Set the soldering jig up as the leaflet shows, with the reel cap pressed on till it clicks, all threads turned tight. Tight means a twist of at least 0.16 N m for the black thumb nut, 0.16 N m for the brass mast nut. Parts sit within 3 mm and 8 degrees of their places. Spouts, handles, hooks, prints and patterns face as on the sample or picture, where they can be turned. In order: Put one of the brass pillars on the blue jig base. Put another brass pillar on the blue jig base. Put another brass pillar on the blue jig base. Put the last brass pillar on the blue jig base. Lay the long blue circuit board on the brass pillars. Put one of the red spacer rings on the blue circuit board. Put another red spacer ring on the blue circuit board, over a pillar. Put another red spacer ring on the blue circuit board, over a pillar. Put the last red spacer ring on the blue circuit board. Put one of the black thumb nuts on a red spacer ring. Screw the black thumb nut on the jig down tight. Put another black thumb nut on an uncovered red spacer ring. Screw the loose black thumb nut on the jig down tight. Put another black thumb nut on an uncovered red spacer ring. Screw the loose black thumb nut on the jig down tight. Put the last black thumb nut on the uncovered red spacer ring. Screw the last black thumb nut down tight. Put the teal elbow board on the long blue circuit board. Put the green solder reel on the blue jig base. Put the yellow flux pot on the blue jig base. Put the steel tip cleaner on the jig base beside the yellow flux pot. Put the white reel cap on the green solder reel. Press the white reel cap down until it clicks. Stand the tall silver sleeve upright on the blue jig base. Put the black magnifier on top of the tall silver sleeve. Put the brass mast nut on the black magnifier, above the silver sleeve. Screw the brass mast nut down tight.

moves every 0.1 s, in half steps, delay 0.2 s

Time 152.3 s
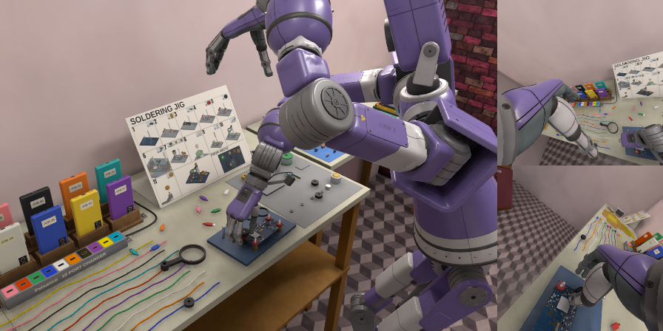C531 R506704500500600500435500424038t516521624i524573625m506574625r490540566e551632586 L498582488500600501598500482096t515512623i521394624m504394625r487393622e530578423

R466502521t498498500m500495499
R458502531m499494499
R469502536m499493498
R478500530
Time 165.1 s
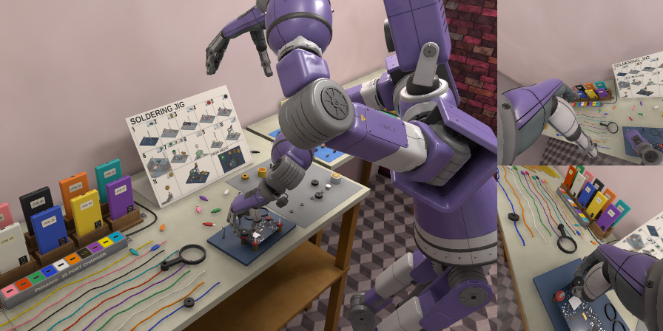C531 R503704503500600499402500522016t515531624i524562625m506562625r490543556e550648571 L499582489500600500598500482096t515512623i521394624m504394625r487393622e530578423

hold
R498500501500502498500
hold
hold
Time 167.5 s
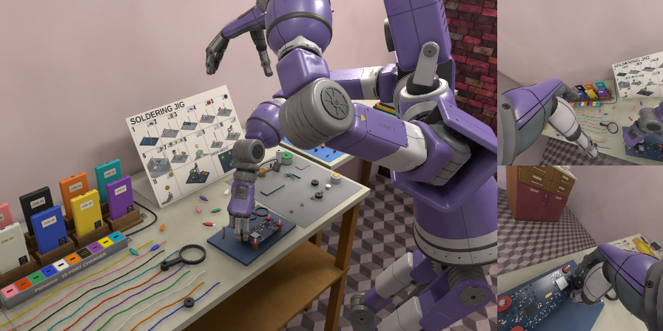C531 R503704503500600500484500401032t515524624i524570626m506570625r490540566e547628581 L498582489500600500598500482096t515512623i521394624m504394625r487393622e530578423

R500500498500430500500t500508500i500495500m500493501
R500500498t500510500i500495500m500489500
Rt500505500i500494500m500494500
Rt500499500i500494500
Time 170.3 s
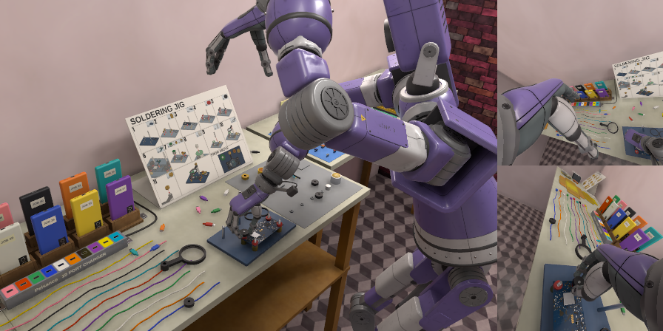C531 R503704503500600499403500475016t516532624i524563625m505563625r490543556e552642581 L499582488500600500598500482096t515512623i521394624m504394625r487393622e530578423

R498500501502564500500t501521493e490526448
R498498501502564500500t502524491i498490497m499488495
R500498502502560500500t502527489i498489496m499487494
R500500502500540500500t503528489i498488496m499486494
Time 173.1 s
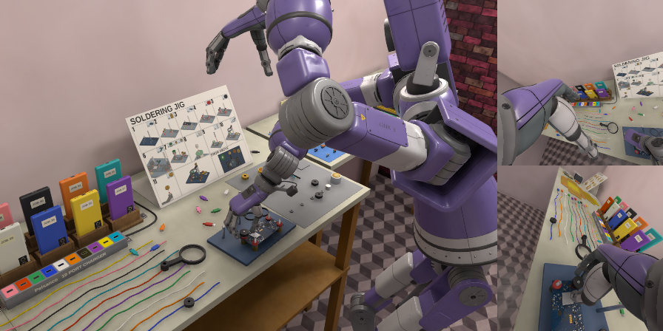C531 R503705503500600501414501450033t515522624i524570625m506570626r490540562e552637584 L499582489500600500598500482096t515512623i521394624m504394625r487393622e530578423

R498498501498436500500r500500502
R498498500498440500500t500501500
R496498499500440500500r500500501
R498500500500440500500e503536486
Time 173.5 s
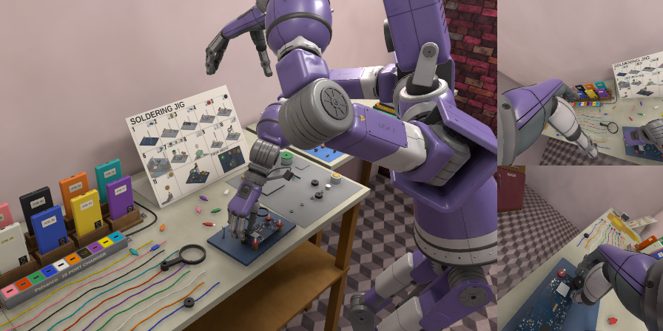C531 R503705503500600501447501415031t515523624i524570625m507570626r490540565e548627584 L498582489500600500598500482096t515512623i521394624m504394625r487393622e530578423

R502500499498438500500e510564484
R502500500500426500500e502566466
R502500500500408500500i500499500m500498499
R500500498500424500500t500506500i500494500m500494499
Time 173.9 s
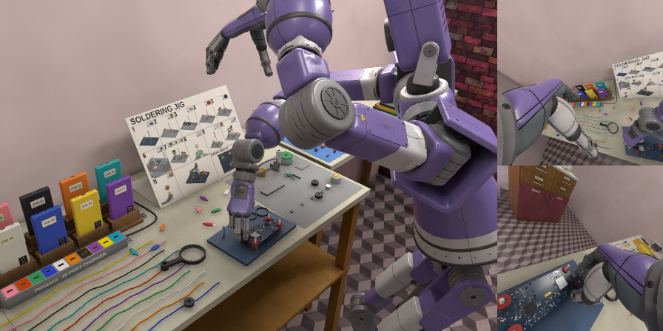C531 R503704503500600500486500401031t515524624i524570625m507570626r490540566e547631581 L499582489500600500598500482096t515512623i521394624m504394625r487393622e530578423

R500500498500460500500t500510500i500490500
Ri500495500
R500500502500500500500t500498500i500495500m500496500
R500500500500502500500t501507498i499495498m499497499
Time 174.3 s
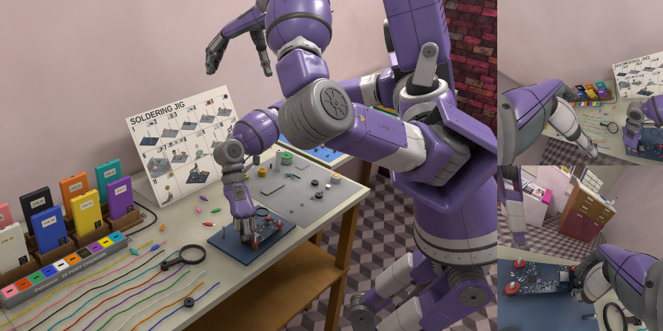C531 R503704503500600500533500406022t515528624i524565625m507565625r490540566e545637571 L498582488500600500598500482096t515512623i521394624m504394625r487393622e530578423

R500500500t502519493i498489496m499491496r500500497
Rt504532487i497485494m499487494
Rt504532486i497484494m500486493r500500497
Rt505531487m500486494r500500497
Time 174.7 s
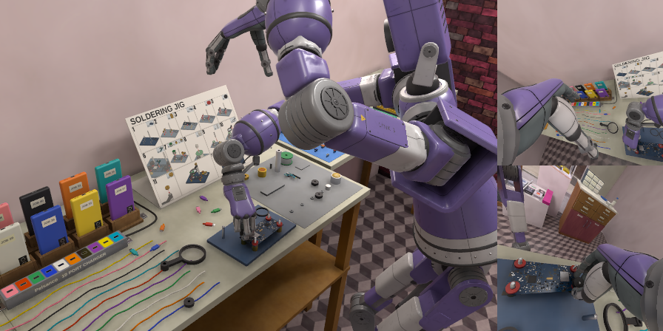C531 R503704503500600500533500406018t514529624i524562625m506563625r490540566e545637571 L498582488500600500598500482096t515512623i521394624m504394625r487393622e530578423

Ri497484494r500500497
hold
R498498500r500500497
hold
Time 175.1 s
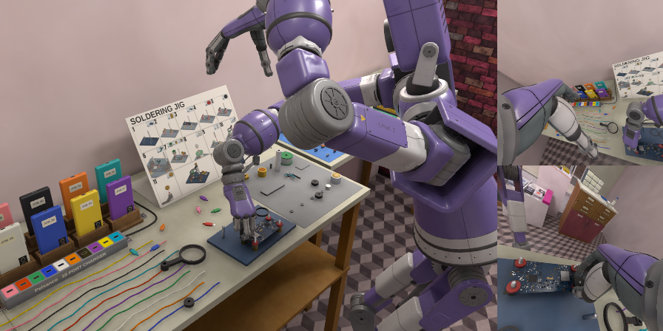C531 R503704503500600500533500406016t514531624i524562625m506563624r490541561e545637571 L498582489500600500598500482096t515512623i521394624m504394625r487393622e530578423

hold
R498498500500510500500r500501498
R500498500500522500500
R500498500500540500500
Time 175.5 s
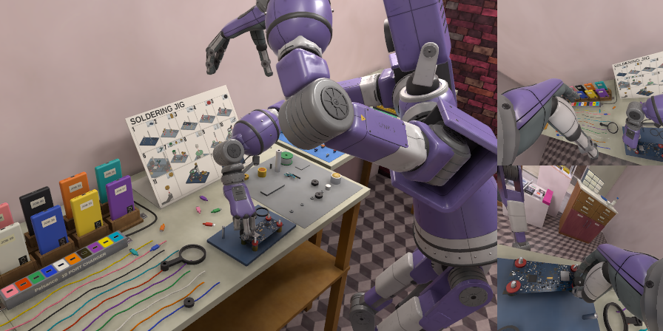C531 R503704503500600500533500406016t514531624i524562625m506563624r490541558e545637571 L499582489500600500598500482096t515512623i521394624m504394625r487393622e530578423

R498498500500554500500i497483494m499485493r500501499e516486545
R498498500500562500500
R498498500500562502500
R498498500500564502500
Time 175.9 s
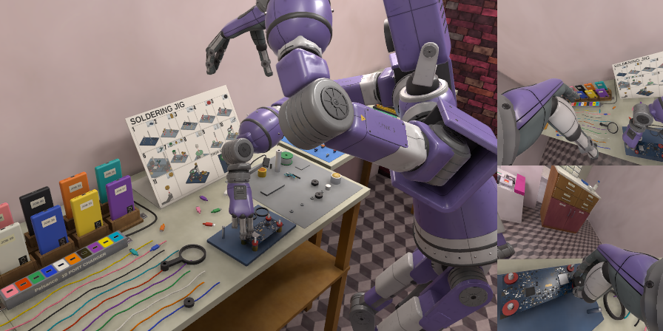C531 R503704503501600500504500400016t513531623i524562625m506563625r490542557e547637577 L499582489500600500598500482096t515512623i521394624m504394625r487393622e530578423

R498498500500562500500
R498498501500562500500t510531487r500501499
R498498501500562500500
R498498501500562500500
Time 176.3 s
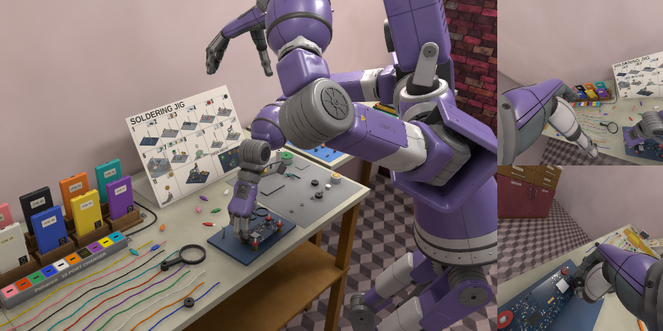C531 R503704503500600500461500408016t510531623i524561625m506563625r490542556e549632584 L499582489500600500598500482096t515512623i521394624m504394625r487393622e530578423

R498498501500560500500t513531487
R498498501500540500500
hold
R498498501
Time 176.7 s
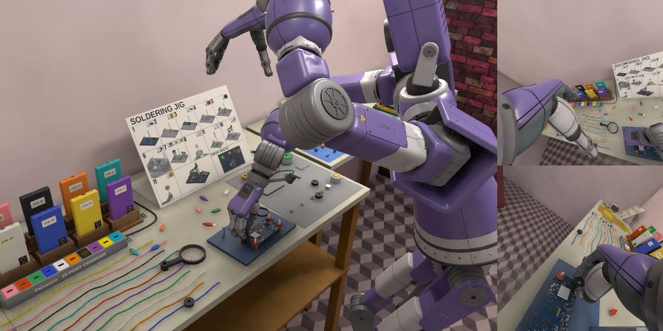C531 R503704503500600500428500431016t509532623i524561625m506563625r490543555e552636585 L498582488500600500598500482096t515512623i521394624m504394625r487393622e530578423

Rt515531487
R500500500500500500500
hold
Rt516531486
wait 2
Rt506517495i498491497m499492497
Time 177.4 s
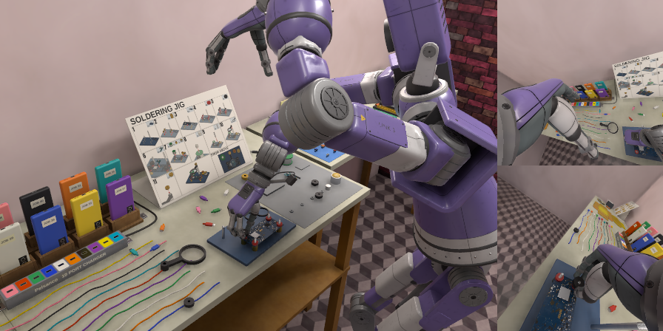C531 R503704503500600499426500433016t511531623i524561625m507563625r490543555e552637585 L499582489500600500598500482096t515512623i521394624m504394625r487393622e530578423

Rt491498500i500501500m501500500
Rt491497500i500502500m500501500
Rt492498500i500503500m500502500
Rt495498500i500502500m500502500
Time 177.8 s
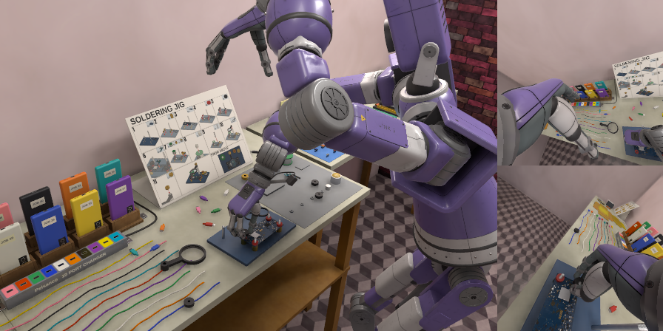C531 R503704502500600499426500433018t518530624i524561625m507564625r490543555e552637585 L499582488500600500598500482096t515512623i521394624m504394625r487393622e530578423

R500500502t497498500i500503500m500502500
Rt500492500i500510500m500508500r500498504
Rt502493500i500511500m500506500r500497506
Rt503495500i500507500r500497507
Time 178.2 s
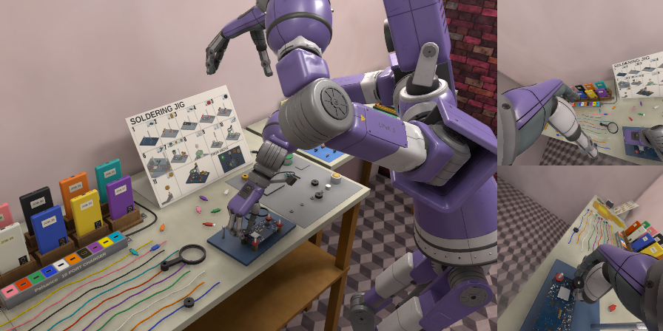C531 R503704503500600500426500433023t511528624i524564625m507566625r490543555e552637585 L498582489500600500598500482096t515512623i521394624m504394625r487393622e530578423

Rt503498500i500501500r500499506
Rr500500505
hold
R502488500
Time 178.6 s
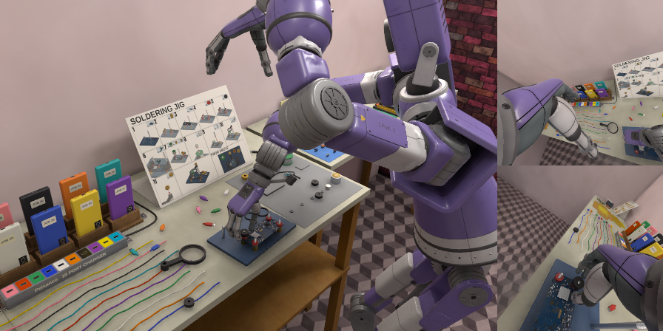C531 R503704503500600500426500433037t514521624i524574625m506572625r490540563e552637585 L498582489500600500598500482096t515512623i521394624m504394625r487393622e530578423

R501470502500498500500
R516460518500490500500t501502500i500499500m500499500
R543462545500478500500t501506499i500497499m500497499r500500499
R564474569500468500500t500501500i500499500m500499500r500500501
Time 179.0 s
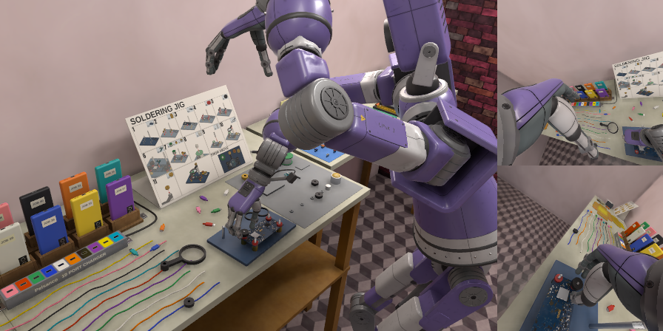C531 R503702503500600500426500433037t515521624i524573625m506572625r490540566e552636586 L498582489500600500598500482096t515512623i521394624m504394625r487393622e530578423

R575486582500462500500m500501500
R579498583500462498500r500500501e565456573
R581504583500462498500
R581508581500460498500
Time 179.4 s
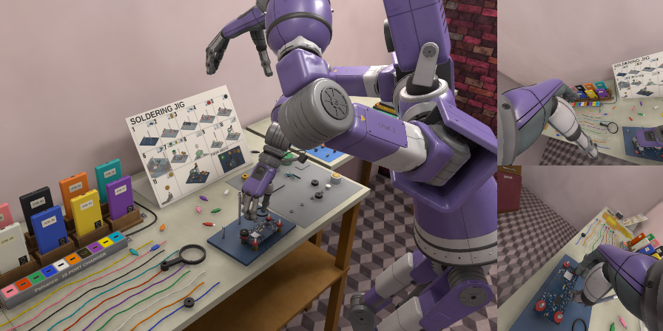C531 R514696515500600500441500419033t515523624i524571625m506571625r490540566e561628599 L499582489500600500598500482096t515512623i521394624m504394625r487393622e530578423

R581512583500460498500
R579510583500462498500
R583512584500460498500
R581514581500460500500
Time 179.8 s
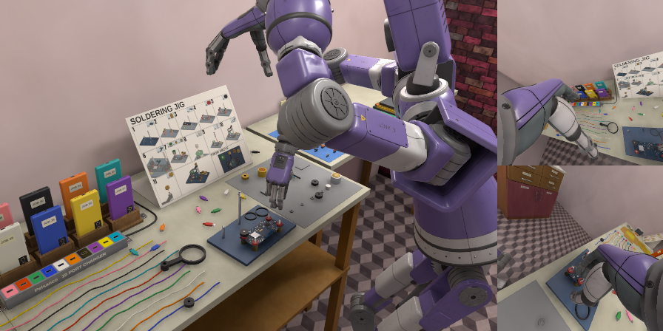C531 R531697532500600500465500406035t515522624i524572625m506572625r490540567e576622612 L498582489500600500598500482096t515512623i521394624m504394625r487393622e530578423

R581518581500462498500
R579518581500462498500
R577520580500462498500
R564520567500468498500
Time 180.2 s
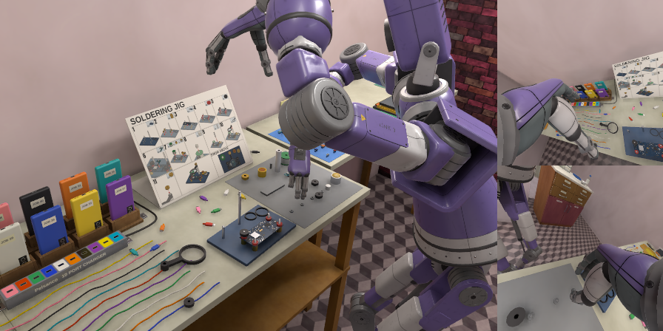C531 R547700548499600500491500400035t515522624i524572625m506572625r490540567e594620619 L499582489500600500598500482096t515512623i521394624m504394625r487393622e530578423

R547520546500478498500
R526516527500486498500
R511510513
hold
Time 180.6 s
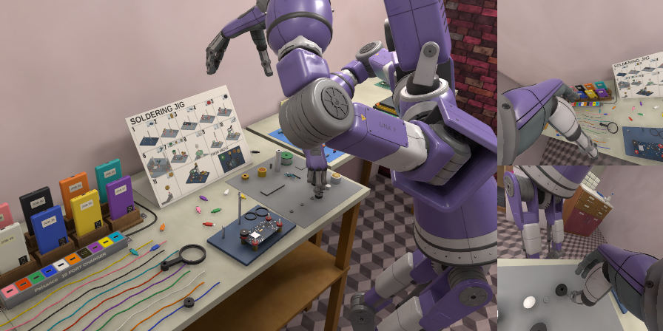C531 R561703562500600500513500401035t515522624i524572625m506572625r490540567e606619622 L499582489500600500598500482096t515512623i521394624m504394625r487393622e530578423

hold
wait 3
R500502500
hold
hold
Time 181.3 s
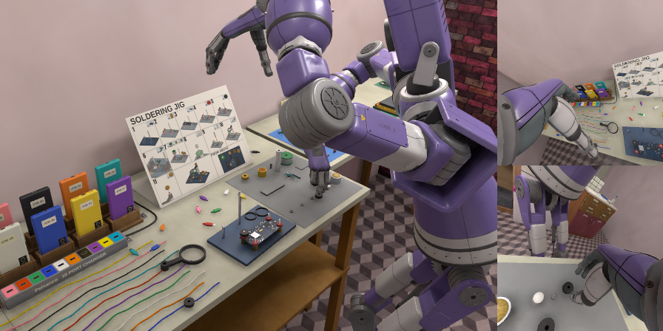C531 R562705563501600500516500401035t515522624i524572625m506572625r490540567e607619622 L499582489500600500598500482096t515512623i521394624m504394625r487393622e530578423

hold
R501512502
R505524503501500502500
R508532502
R506532501t500502500i500497500m500498500e488504499
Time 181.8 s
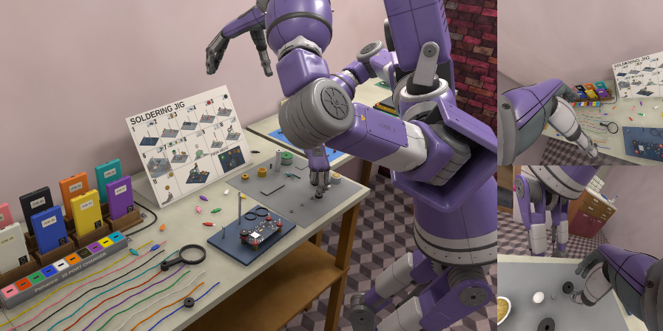C531 R562705564500600500516500401035t515522624i524572625m506572625r490540567e606619622 L499582489500600500598500482096t515512623i521394624m504394625r487393622e530578423

R504528501t500508500i500495500m500492500
R500522500t500510500i500495500m500490500
R500514500t500503500i500495500m500496500
Rt500503500i500495500m500496500
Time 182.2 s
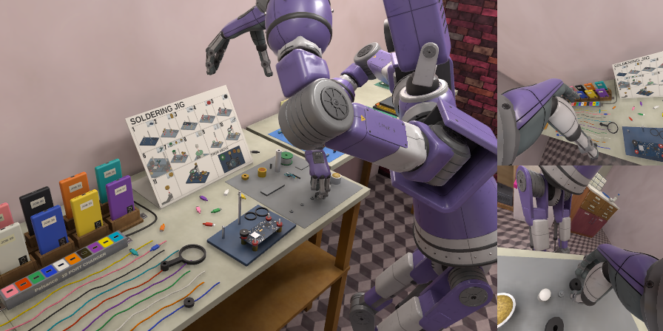C531 R563712564500600501516501401031t515524624i524569625m506570625r490540567e604621621 L498583489500600500598500482096t515512623i521394624m504394625r487393622e530578423

Rt501500500i500499500m500499500
Rt501505499i499498499m500497499r500500498
Rt501509498i499497499m500497499r500500497
R500496500
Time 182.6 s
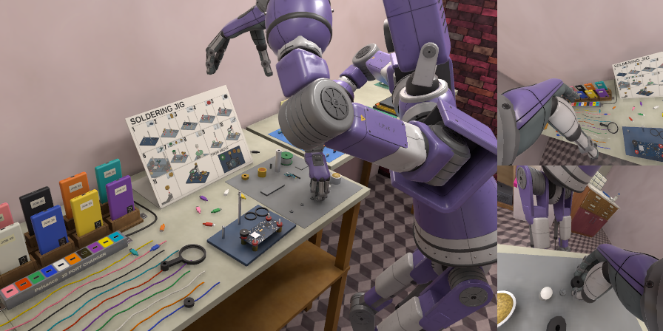C531 R563714564499600501516501401020t515529624i524565626m506563625r490540567e604621621 L499582489500600500598500482096t515512623i521394624m504394625r487393622e530578423

R497480497500502500500t500509498i500495499m500496499r500500497
R490462489500504500500i500494499m499495499r500500497
R470456464500514500500t500509498i499493498m499495498
R449458436500524500500m500495498r500500497
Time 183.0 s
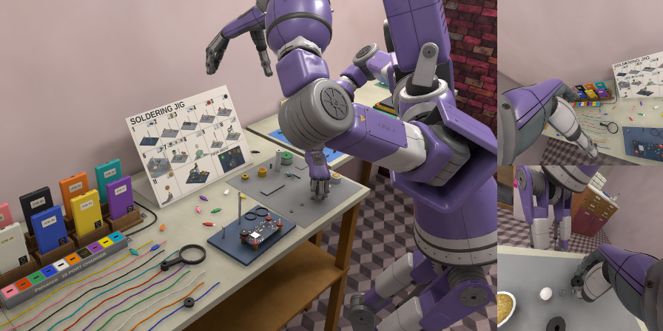C531 R563711563500600501515501401018t515531624i524565625m507563625r490540563e605620622 L498582489500600500598500482096t515512623i521394624m504394625r487393622e530578423

R433464418498532500500t501510497m500495498
R429468411498534500500t501511497r500501497e424502482
R429474409500534500500r500501497e413500475
R427476409500534502500e411502468
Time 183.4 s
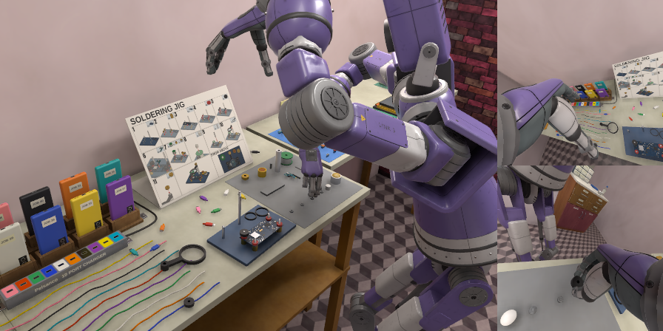C531 R554704553500600501501501400017t514530624i523564625m506561625r490540560e598621620 L499582489500600500598500482096t515512623i521394624m504394625r487393622e530578423

R431482410498534500500e412508463
R428482407498534500500r500501499
R429484409500534502500
R427486409500534502500
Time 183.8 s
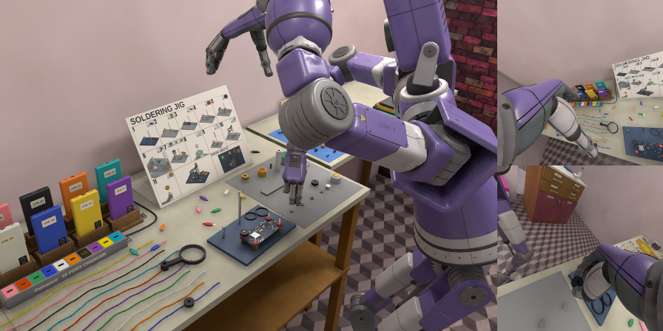C531 R539699534500600501477501403017t514531624i523564625m506561625r490541557e580621614 L499582489500600500598500482096t515512623i521394624m504394625r487393622e530578423

R429490409500534502500
R429494409500536500500
R431498411500534500500
R437502419500532502500e444530423
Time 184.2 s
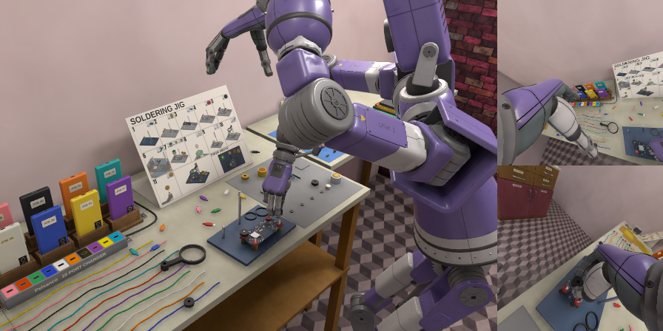C531 R525696515500600501455501410017t514531624i523564625m506561625r490542556e563626602 L499582489500600500598500482096t515512623i521394624m504394625r487393622e530578423

R453512439500524502500
R472520464500514502500
R487518487500508500500
hold
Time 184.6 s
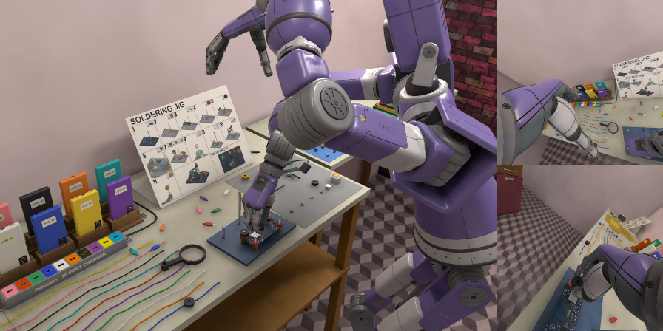C531 R512696498500600500438500422017t514531624i523564625m506561625r490542556e551632587 L498582488500600500598500482096t515512623i521394624m504394625r487393622e530578423

hold
R500500500
R500500500
R498504501
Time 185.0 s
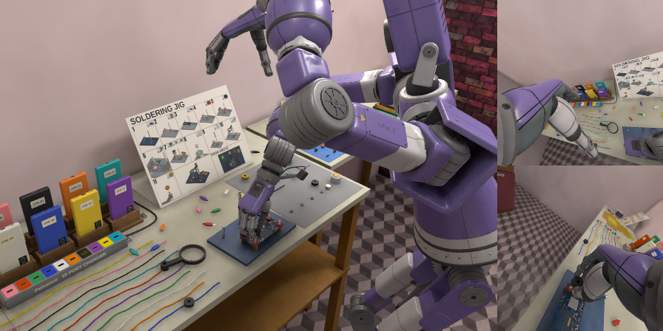C531 R510698496500600500435500424017t514531624i523564625m506561625r490542556e550634584 L499582489500600500598500482096t515512623i521394624m504394625r487393622e530578423

R497510503
R498512501
R500512502
R500510500
R500510500
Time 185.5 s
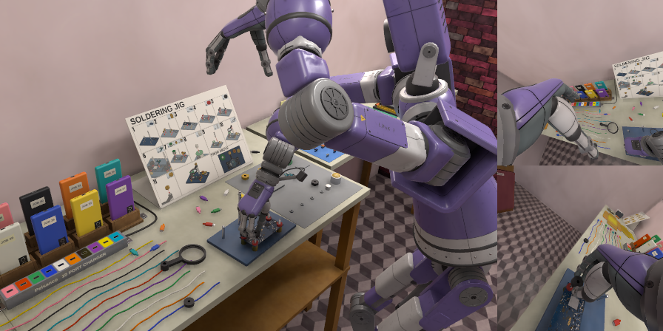C531 R510700497500600500435500424017t514531624i523564625m506561625r490542556e551635584 L498582489500600500598500482096t515512623i521394624m504394625r487393622e530578423

R500510500
R500512500
R500512500
R500512500
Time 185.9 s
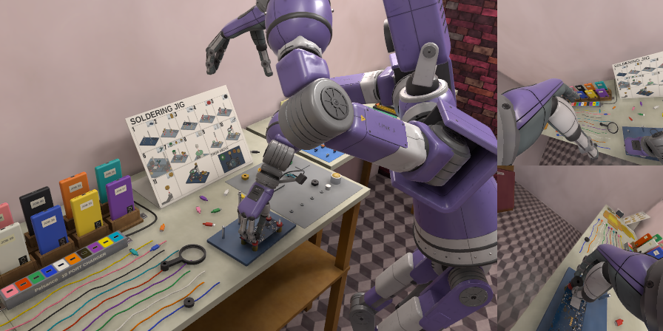C531 R510702497500600500435500424017t514531624i523564625m506561625r490542556e551636584 L499582489500600500598500482096t515512623i521394624m504394625r487393622e530578423

hold
hold
hold
Rt501509498i500496499m500497499r500501499
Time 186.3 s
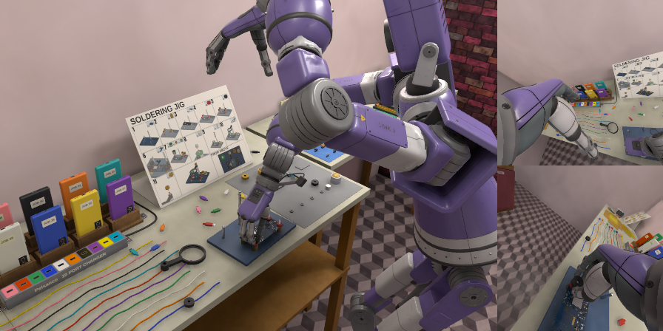C531 R510703497500600500435500424017t514530624i524564625m506561625r490543556e551637584 L499582489500600500598500482096t515512623i521394624m504394625r487393622e530578423

Rt500503500i500499500m500499500r500501500
Rt500499500i500501500m500501500r500499500
Rt500499500i500501500r500499501
Rt500498500i500502500m500502500
Rt500498500i500503500m500503500
Rt500494500i500506500m500507500r500500501
Rt501493500i500507500m500509500r500499505
